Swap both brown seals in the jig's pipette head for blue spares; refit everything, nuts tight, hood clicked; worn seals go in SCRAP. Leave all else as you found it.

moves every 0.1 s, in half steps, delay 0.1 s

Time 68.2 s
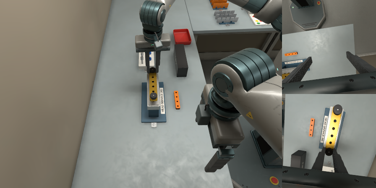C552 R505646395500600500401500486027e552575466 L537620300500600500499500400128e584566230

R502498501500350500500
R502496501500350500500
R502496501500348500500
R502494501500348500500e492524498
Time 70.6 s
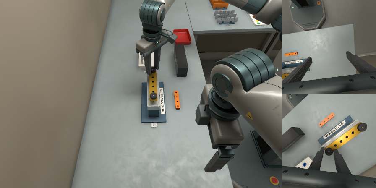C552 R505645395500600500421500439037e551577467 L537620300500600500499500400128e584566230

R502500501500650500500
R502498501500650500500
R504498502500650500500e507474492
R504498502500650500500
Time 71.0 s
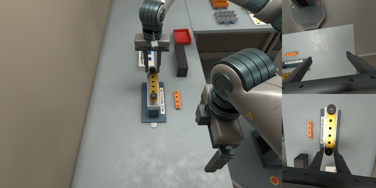C552 R505645395500600501402500520037e552573466 L537620300500600500499500400128e584566230

R502498501499650502500
R502500501500650500500e507472488
R502498501500652500500
R502498501500656500500
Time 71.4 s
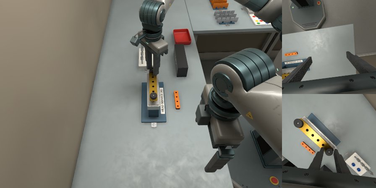C552 R505645395500600500451500587037e553568464 L537620300500600500499500400128e584566230

R502498501500658500500e510464482
R502500501500658500500
R504498502500658500500
R504498502500658500500
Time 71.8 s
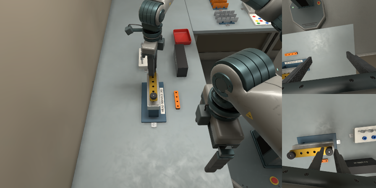C552 R505646395501600500547500588037e556561461 L537620300500600500499500400128e584566230

R502498501500658500500e514458471
R502498501500656500500
R502498501500656500500
R502498501500642500500
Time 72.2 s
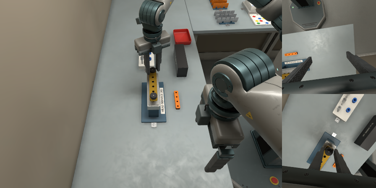C552 R505646395500600499596500530037e558555458 L537620300500600500499500400128e584566230

R501498503500598500500
R501498503500552500500
hold
hold
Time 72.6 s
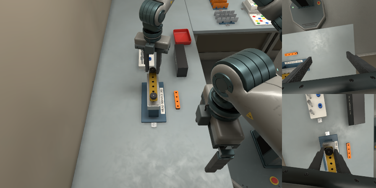C552 R505646395500600500594500467037e560550455 L537620300500600500499500400128e584566230

hold
R504498502500450500464
R504498502500400500500
R504498502500360500500
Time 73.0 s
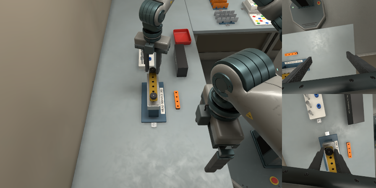C552 R505645395500600500595500470028e560550455 L537620300500600500499500400128e584566230

R504500502500346500500
R504498502500344500500
R501498503500342500500e482546520
R501498503500342500500
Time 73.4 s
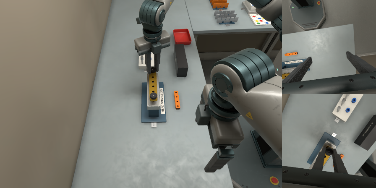C552 R505645395500600500587500549025e557557460 L537620300500600500499500400128e584566230

R501498503500342500500
R501498503500342500500
R502498501500344500500e485540510
R502498501500346500500
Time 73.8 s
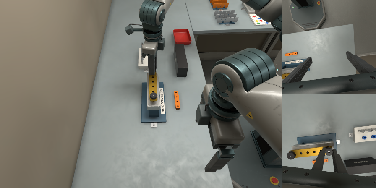C552 R505645395500600500516500599025e555564463 L537620300500600500499500400128e584566230

R500498500499348502500
R500498500499348502500e489534508
R500498500498348499500
R500498500500350500500
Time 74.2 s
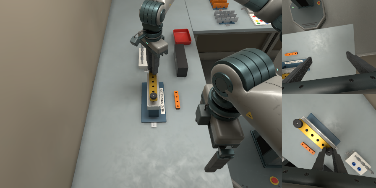C552 R505645395500600501435500576025e553570465 L537620300500600500499500400128e584566230

R502498501498350499500
R503498499498350499500e491530504
R503498499498350499500
R503498499500350500500
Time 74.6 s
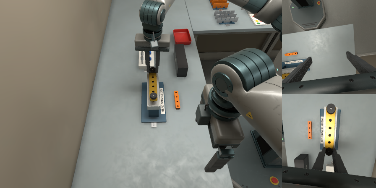C552 R505645395500600501400500500025e552575466 L537620300500600500499500400128e584566230

R503498499500350500500e493526501
R503498499500350500500
R503498499500350500500
R503496499500348500500e492524498
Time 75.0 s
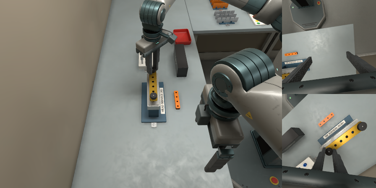C552 R505645395500600500434500425025e551579467 L537620300500600500499500400128e584566230

R504496500500348500500
R504496500500350500500
R504494500500350500500
R504494502500364500500e495516497
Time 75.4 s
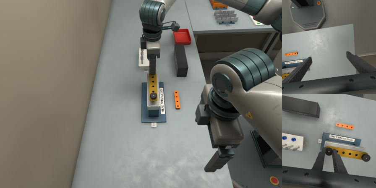C552 R505645395499600500514500401025e550583468 L537620300500600500499500400128e584566230

R504494502500406500500
hold
hold
hold
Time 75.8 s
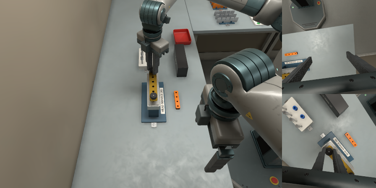C552 R505645395500600500568500426025e549585468 L537620300500600500499500400128e584566230

R504494502500498500500
hold
hold
R504494502500548500511
R504494502500596500500
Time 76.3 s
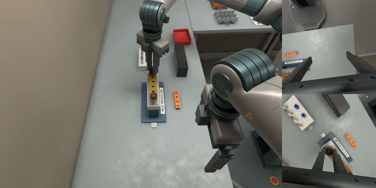C552 R505645395500600500569500427025e549585468 L537620300500600500499500400128e584566230

R504496502500632500500e503480495
R502500501500644500500
R502500501500648500500
R502500501498650499500
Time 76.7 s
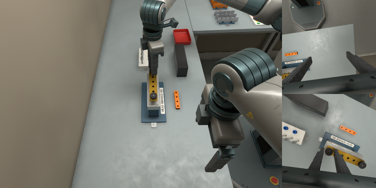C552 R505645395499600500505500400036e550581467 L537620300500600500499500400128e584566230

R502498501498650499500
R502498501500650500500e504478493
R502500501500650500500
R502498501500650500500
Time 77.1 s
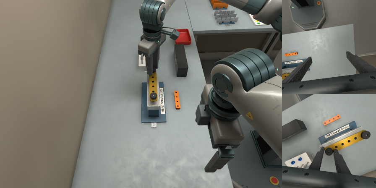C552 R505645395500600500435500424036e551579467 L537620300500600500499500400128e584566230

R502498501500650500500e506476494
R504500502500650500500
R504498502500650500500
R502498501500650500500e507474492
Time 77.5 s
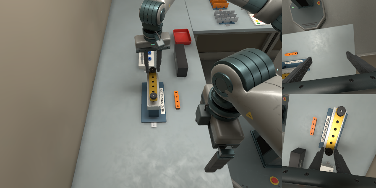C552 R505645395500600501400500498036e552574466 L537620300500600500499500400128e584566230

R502498501500650500500
R502498501499650502500
R504500502500652500500e508470489
R502498501500654500500
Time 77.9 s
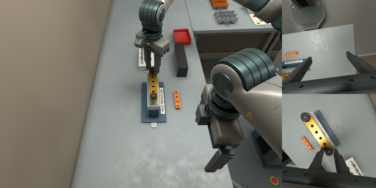C552 R505645395500600500442500581036e553569465 L537620300500600500499500400128e584566230

R502498501500656500500
R502498501500656500500
R502500501500656500500e511464481
R504498502500658500500
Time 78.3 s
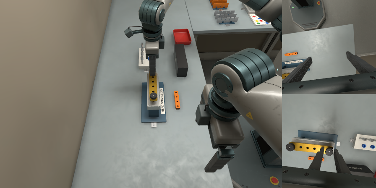C552 R505645395500600500526500597036e555563462 L537620300500600500499500400128e584566230

R502498501502658501500
R502498501502658501500
R502498501500658500500
R501498503500658500500
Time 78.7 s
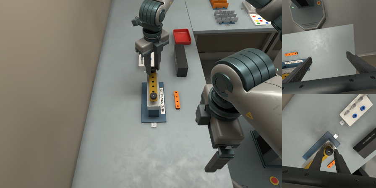C552 R505645395500600500586500550036e557557459 L537620300500600500499500400128e584566230

R501498503500642500500
R502498501500598500500
hold
hold
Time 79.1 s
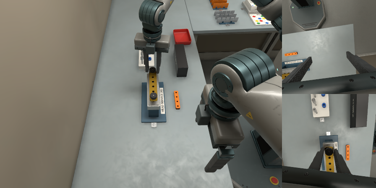C552 R505645395500600500596500473036e559551455 L537620300500600500499500400128e584566230

hold
hold
R504498502500450500464e493514505
R504498502500400500500
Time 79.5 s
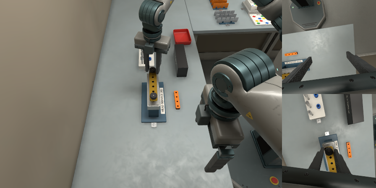C552 R505645395500600500594500465036e559551455 L537620300500600500499500400128e584566230

R504498502500362500500
R504498502500348500500
R503498504500344500500
R501498503500342500500
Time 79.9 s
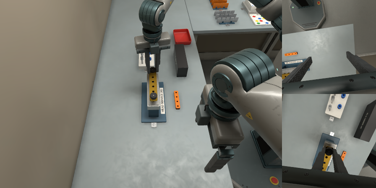C552 R505645395500600500596500528027e558556458 L537620300500600500499500400128e584566230

R501498503498342499500e485544519
R501498503498342499500
R502498501500342500500
R502498501499344502500
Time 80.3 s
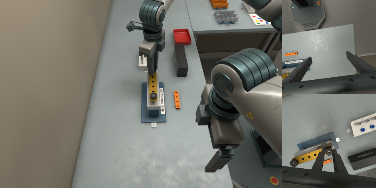C552 R505645395500600500527499596027e555564463 L537620300500600500499500400128e584566230

R502498501500346500500
R500498500500348500500e489534508
R500498500500348500500
R500498500500350500500
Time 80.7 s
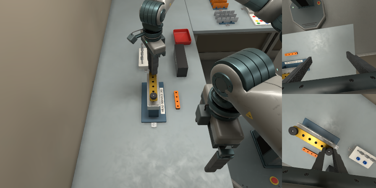C552 R505645395500600501452499588027e553569465 L537620300500600500499500400128e584566230

R500498500498350499500
R500498500498350499500e491530504
R503498499500350500500
R503498499500350500500
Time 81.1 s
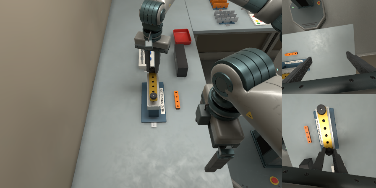C552 R505645395500600501402500522026e552574466 L537620300500600500499500400128e584566230

R503498499500350500500
R503498499498348499500e492528502
R503498499498348499500
R503496499500350500500
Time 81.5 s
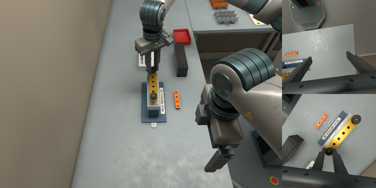C552 R505645395499600500420500441026e551578467 L537620300500600500499500400128e584566230

R503496499500350500500
R504496500500350500500e494522499
R504494500500350500500
R504494500500350500500
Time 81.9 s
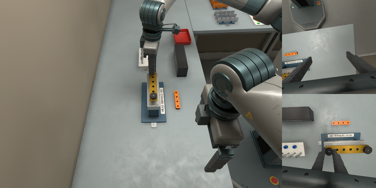C552 R505645395499600500492500400026e550582467 L537620300500600500499500400128e584566230

R504494500500364500500
R504494502500406500500
hold
R504494502500482500500
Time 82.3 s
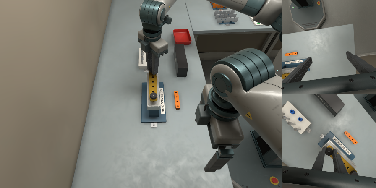C552 R505645395500600500563500423026e549585468 L537620300500600500499500400128e584566230

hold
hold
R504494502500548500510e499488493
R504494502500596500500
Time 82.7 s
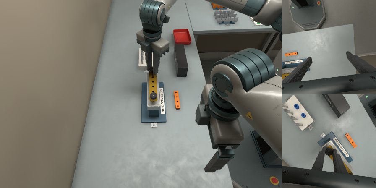C552 R505645395500600500569500428026e549586468 L537620300500600500499500400128e584566230

R504496502500632500500
R502500501500644500500e503482495
R502500501500648500500
R502500501500650500500
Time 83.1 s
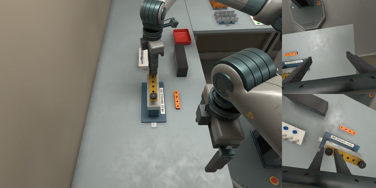C552 R505645395499600500515500401036e550583468 L537620300500600500499500400128e584566230

R502500501500650500500e503480495
R502498501498650499500
R502498501498650499500
R502498501500650500500e506478494
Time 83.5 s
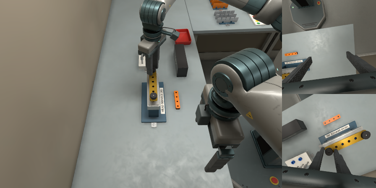C552 R505645395500600500435500424036e551579467 L537620300500600500499500400128e584566230

R502500501500650500500
R502498501500650500500
R504498502500650500500e507474492
R504498502500650500500
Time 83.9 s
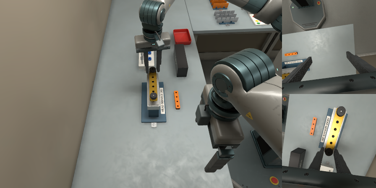C552 R505645395500600500400500498036e552575466 L537620300500600500499500400128e584566230

R504500502500650500500
R502500501500650500500
R501500503500636500500e506472489
R501498503499594502500
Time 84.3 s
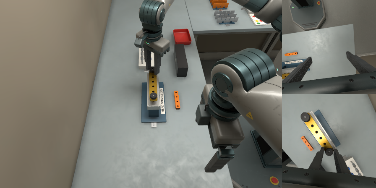C552 R505645395501600500433500574036e553571465 L537620300500600500499500400128e584566230

hold
R504498502500518500500
R502498501
hold
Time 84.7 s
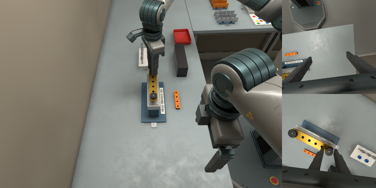C552 R505645395500600500468500595036e554567465 L537620300500600500499500400128e584566230

R502498501500498500464
R502498501500466500500
R504498502499420502500
R502498501499380502500
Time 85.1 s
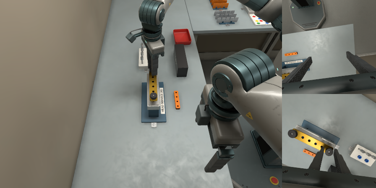C552 R505645395501600500465500594036e554567464 L537620300500600500499500400128e583566230

R502498501500360500500
R502498501500352500500e489534503
R502498501500350500500
R502498501500350500500
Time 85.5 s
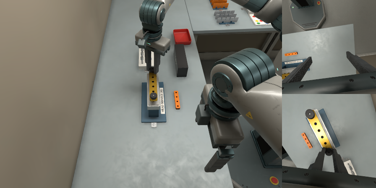C552 R505645395500600500412500547027e552572466 L537620300500600500499500400128e584566230

R502498501500350500500e492528502
R502498501500350500500
R502498501500350500500
R502498501500350500500e493526501
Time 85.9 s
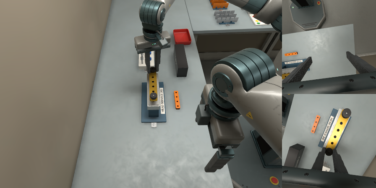C552 R505645395500600500411500455027e551578467 L537620300500600500499500400128e584566230

R502498501500350500500
R502498501500350500500
R502496501500350500500e494522499
R502496501500350500500
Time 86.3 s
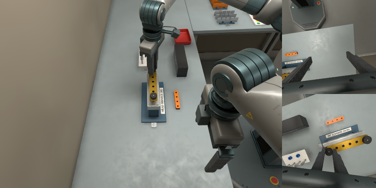C552 R505645395500600500465500406027e550581467 L537620300500600500499500400128e584566230

R502494501500348500500
R502494501500354500500
R502496501500392500500
hold
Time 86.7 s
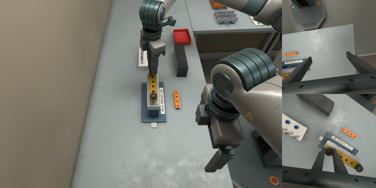C552 R505644395500600500548500412027e549584467 L537620300500600500499500400128e584566230

R504498502500476500500
hold
hold
hold
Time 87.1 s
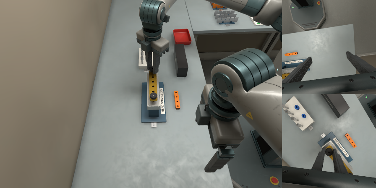C552 R505644395500600500569500428027e549585467 L537620300500600500499500400128e584566230

R502468501e503480495
R504438502500508500500e507462492
R519420506500544500500e513448498
R540426510500586500500e523442512
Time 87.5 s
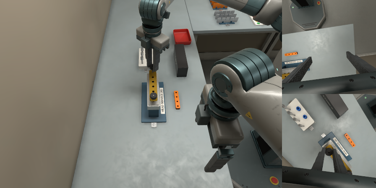C552 R505639395500600500567500426027e550583467 L537620300500600500499500400128e584566230

R564452517500614500500e533442532
R582480524500624500500e539452546
R589504526498626499500e537466550
R587522525498628499500e533478548
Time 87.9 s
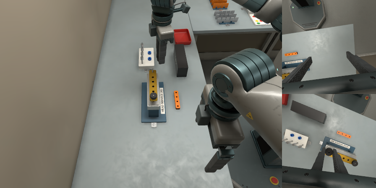C552 R515632397499600500512500401027e555573471 L537620300500600500499500400128e584566230

R579536523498630499500e528486540
R569550519499632497500e523490533
R558562515499634497500
R544576511498634499500
